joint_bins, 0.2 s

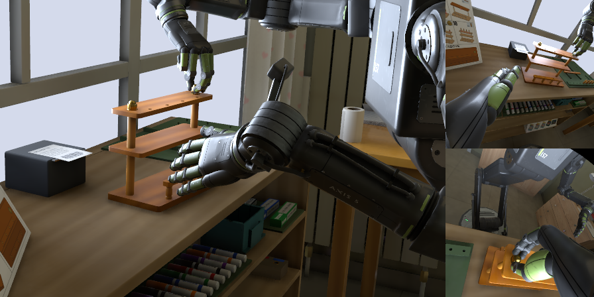R joints 85 52 -77 80 122 -106 -98, 437 -275 200, 0 -1 -100, -69 72 0, 10, tips 15 37 125, 24 62 125, 6 63 125, -10 40 65, -21 39 59. L joints -6 49 11 121 102 -72 19, 336 202 158, -34 -75 -57, -93 37 7, 29, tips 56 -104 74, 27 -143 96, 4 -153 102, -18 -147 95, -40 -123 85. Torso joints 394. Base. Camera 372 1247 469, 0 -97 -26, -100 -1 6

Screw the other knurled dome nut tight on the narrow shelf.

124 143 132 142 130 152 162 0 128 130 127 128 127 128 128 127 127 128 128 128 129 128 127 128 128 128 128 128 128 128 77 128 128 128 128 128 128 128 128 128 128 128 128 128 128 128 128 128 128 128
